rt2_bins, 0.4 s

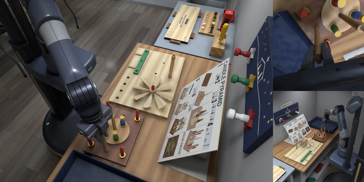R 548 -255 151, 14 -2 -99, 9 100 -1, 19. Base. Camera 811 -456 774, -33 55 -77, 86 51 0

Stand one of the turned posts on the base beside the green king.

0 128 128 122 128 128 128 232 128 128 128
